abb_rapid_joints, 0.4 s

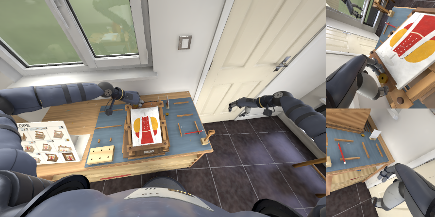R joints 53 58 -61 62 109 -59 -66, 582 -415 988, 0 0 -100, 59 81 0, 49, tips 15 15 124, 23 79 126, 6 79 125, -10 40 67, -21 39 60. L joints 85 59 -109 102 92 -29 -56, 550 229 1025, 42 11 -90, -11 99 7, 36, tips 15 -21 124, 24 -72 126, 6 -72 125, -10 -40 66, -21 -39 59. Torso joints 853. Base. Head 6 52. Camera 125 8 1557, 61 6 -79, 11 -99 0
T_ROB_R: MoveAbsJ [53.5,58.0,-61.3,62.4,109.2,-58.9,-65.6], vmax, fine, tool0;
T_ROB_R: g_MoveTo 49.1;
T_ROB_R: Set_thumb [14.6,14.7,124.3];
T_ROB_R: Set_index [23.4,78.8,125.5];
T_ROB_R: Set_middle [6.1,79.0,125.3];
T_ROB_R: Set_ring [-10.0,40.2,66.6];
T_ROB_R: Set_little [-20.9,39.4,60.0];
T_ROB_L: MoveAbsJ [85.2,59.4,-108.6,102.2,92.3,-28.8,-55.7], vmax, fine, tool0;
T_ROB_L: g_MoveTo 35.7;
T_ROB_L: Set_thumb [14.9,-21.4,124.4];
T_ROB_L: Set_index [24.0,-71.9,125.6];
T_ROB_L: Set_middle [6.0,-72.3,125.4];
T_ROB_L: Set_ring [-9.9,-40.4,65.9];
T_ROB_L: Set_little [-21.0,-38.7,59.2];
Set_torso [853.1];
Set_base [0.0,0.0,0.0];
Set_head [6.0,52.1];

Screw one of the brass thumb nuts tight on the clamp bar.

T_ROB_R: MoveAbsJ [53.3,57.8,-61.3,62.2,109.2,-58.7,-65.8], vmax, fine, tool0;
T_ROB_R: g_MoveTo 49.4;
T_ROB_R: Set_thumb [14.5,14.9,124.3];
T_ROB_R: Set_index [23.4,79.0,125.6];
T_ROB_R: Set_middle [6.0,79.4,125.3];
T_ROB_R: Set_little [-20.6,39.4,60.1];
T_ROB_L: MoveAbsJ [64.1,64.1,-88.7,110.4,44.1,-26.7,2.9], vmax, fine, tool0;
T_ROB_L: g_MoveTo 36.4;
T_ROB_L: Set_thumb [15.0,-21.4,124.5];
T_ROB_L: Set_index [24.0,-71.2,125.6];
T_ROB_L: Set_middle [6.0,-72.6,125.9];
T_ROB_L: Set_ring [-9.9,-40.4,65.7];
T_ROB_L: Set_little [-21.1,-38.8,59.1];
Set_torso [855.2];
Set_base [0.0,0.1,0.0];
